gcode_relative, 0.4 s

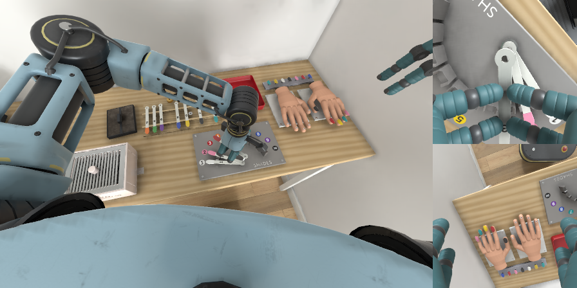R 385 -352 1163, 0 0 -100, 0 100 0, 112, tips 19 -66 131, 19 66 131, -19 66 131, -19 -66 131. L 350 -27 877, 0 0 -100, -87 49 0, 2, tips 19 9 109, 19 -9 109, -19 -9 109, -19 9 109. Base. Head 6 63. Camera 116 5 1373, 45 5 -89, 11 -99 0

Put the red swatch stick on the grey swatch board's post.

T2 G91 G1 X-2.5 Y0.8 Z-3.9 A0.0 B0.0 C0.0 S0.3
